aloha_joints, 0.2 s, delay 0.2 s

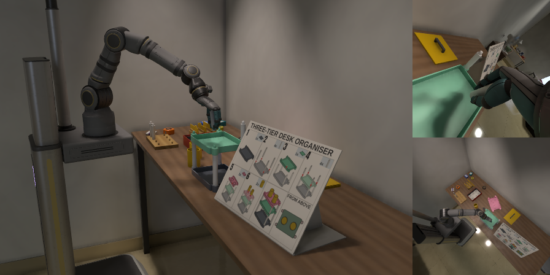R joints 55 22 16 101 125 -34 -101, 406 -384 226, 5 -5 -100, 18 -98 6, 11, tips 12 24 105, 18 49 105, 3 47 106. Torso joints 572. Base. Camera -263 -1693 580, 42 87 -26, 90 -44 -2
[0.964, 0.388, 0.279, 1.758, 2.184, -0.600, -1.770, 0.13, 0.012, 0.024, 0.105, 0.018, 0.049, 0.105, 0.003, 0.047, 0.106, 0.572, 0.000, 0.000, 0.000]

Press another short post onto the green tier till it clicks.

[1.103, 0.571, 0.282, 1.513, 2.302, -0.669, -2.004, 0.00, 0.013, 0.034, 0.102, 0.017, 0.043, 0.103, 0.004, 0.043, 0.104, 0.572, 0.000, 0.000, 0.000]
